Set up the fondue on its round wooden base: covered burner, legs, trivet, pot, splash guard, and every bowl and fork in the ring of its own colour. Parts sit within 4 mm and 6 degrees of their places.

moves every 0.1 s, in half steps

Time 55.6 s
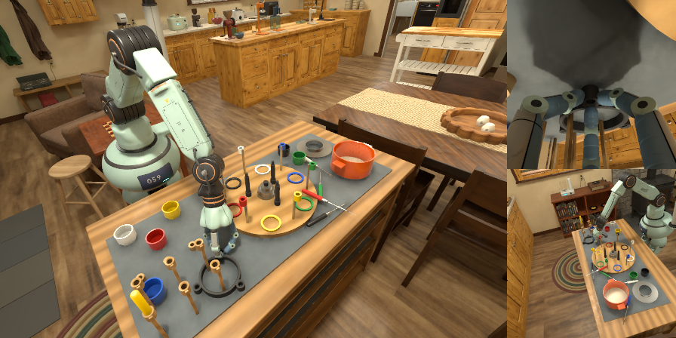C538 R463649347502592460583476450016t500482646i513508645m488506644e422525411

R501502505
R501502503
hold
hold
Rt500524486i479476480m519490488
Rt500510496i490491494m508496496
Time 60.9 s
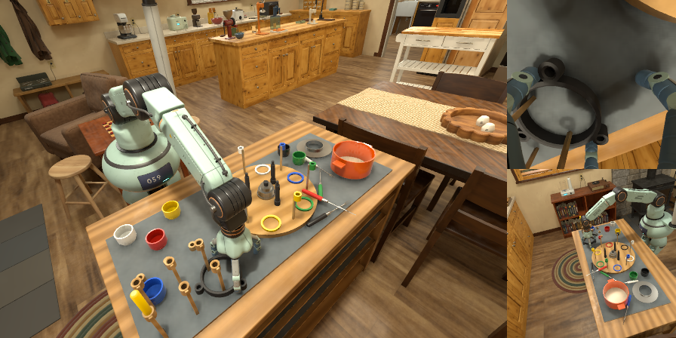C538 R475650338496600501589504456123t500427646i555532646m438535646e427550398

Ri495497500
Ri495497500
Ri495497500
Ri495497500
Ri495497500
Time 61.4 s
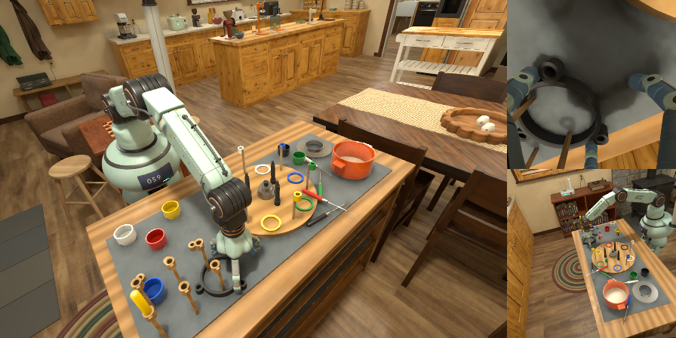C538 R475650338496600501589504456118t500427646i548528646m438535646e427550398

Ri495497500
Ri495497500
Ri495497500
Ri495497500
Ri496498500
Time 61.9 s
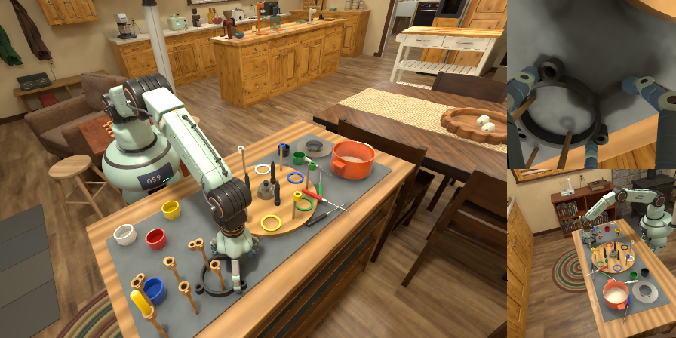C538 R475650338496600501589504456112t500427647i541524646m438535646e427550398

Ri496498500
Ri496498500
Ri496498500
Ri496498500
Ri496498500
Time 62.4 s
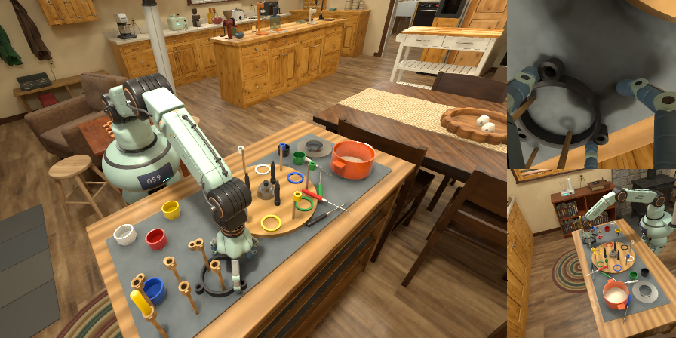C538 R475650338496600501589504456108t500427647i536521646m438535646e427550398

Ri496498500
Ri496498500
Ri496498500
Ri496498500
Ri496498500
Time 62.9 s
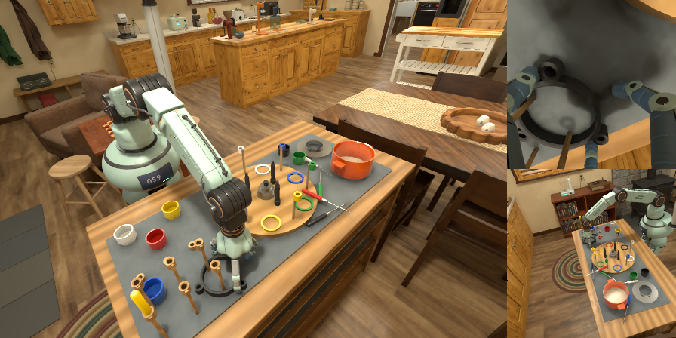C538 R475650338496600501589504456104t500427646i530518646m438535646e427550398

Ri496498500
Ri497498500
Ri497498500
Ri497498500
Ri497498500
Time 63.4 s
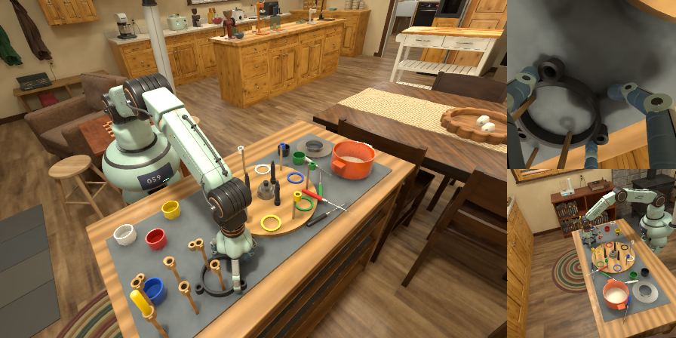C538 R475650338496600501589504456101t500427646i526515646m438535646e427550398

Ri497498500
Ri497498500
Ri497498500
Ri499499500
Rt500517501i494496498m509495502
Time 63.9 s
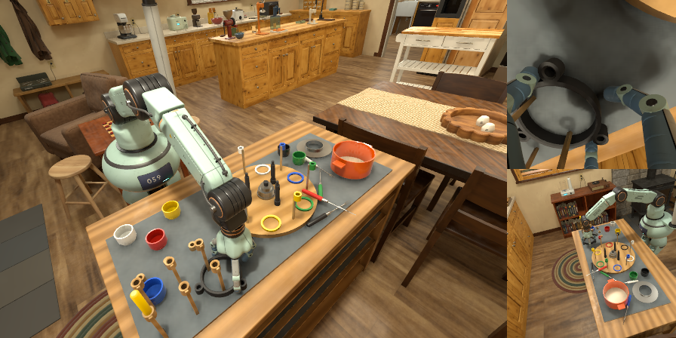C538 R475650338496600501589504456097t500427646i522513646m438535646e427550398

Rt500524500i488493494m518490502
Rt500527499i483490491m525486501
Rt500522500m525483501
Ri492496496m525480501
Rm521481501
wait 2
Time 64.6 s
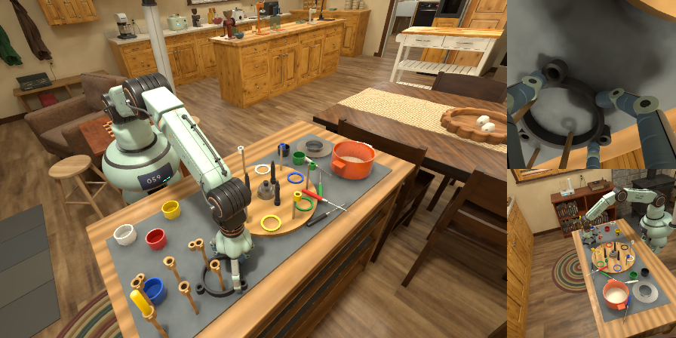C538 R474651338496600500589504455083t500436646i512507642m441538646e427550398

R499498497500502500500i492498496m521480501
R493496496498504499500
R493490496498504499500
R496482495i492498496m520479501
R496476495501504498500
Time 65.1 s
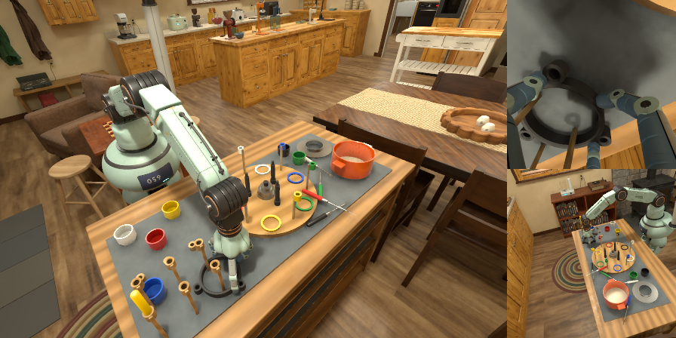C538 R473649337497600500588503452083t500436646i512508642m440538646e426548398

R498474496
R498472496502504501500
R499472495501506503500i492498497m521478502
R498482496
R498492499
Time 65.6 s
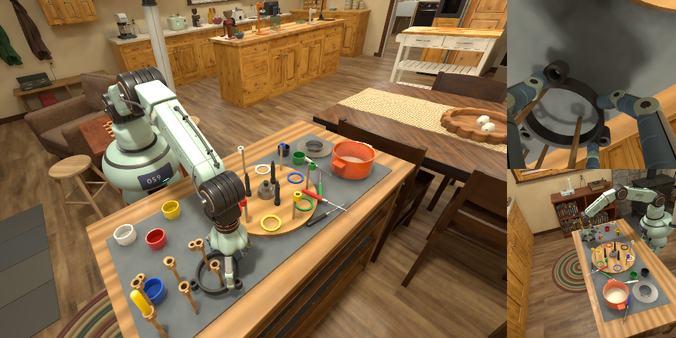C538 R472643336497600501586503449084t500437646i511509642m439538646e425546397

hold
Ri493499498m521478502
R500496500
R500490500500500504500
R498482499500500507500
R498474499499502509500
